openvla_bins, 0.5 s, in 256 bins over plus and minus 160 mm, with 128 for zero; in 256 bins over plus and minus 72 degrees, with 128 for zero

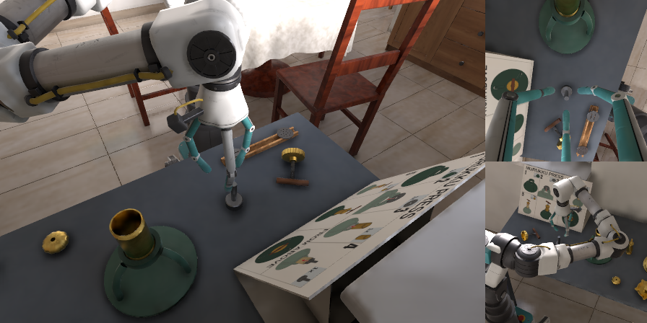R -36 21 545, -2 67 74, -25 -72 65, 56, tips 0 -34 200, 29 18 200, -29 17 199. Camera 560, 2 -67 -74

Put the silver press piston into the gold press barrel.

138 132 146 128 122 121 81 128 128 128 128 128 128 128 128 128
